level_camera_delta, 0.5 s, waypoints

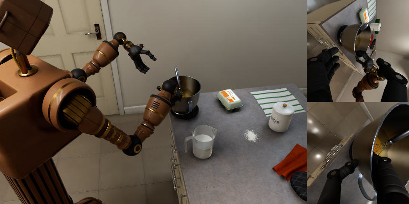R 67 1047 1247, 12 86 50, 52 -49 70, 0, tips 0 -7 144, 23 11 146, 0 9 146, -23 12 146. L -68 904 1444, 73 56 -40, 49 -83 -27, 95, tips 0 57 145, 23 -56 147, 0 -56 147, -23 -56 147. Camera 1193, -3 64 77, 100 5 0

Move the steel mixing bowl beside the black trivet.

R500500501501500500508t500492500i500507500m500506500r500506500 L500500500500500500499t500500500i500500500m500500500r500500500
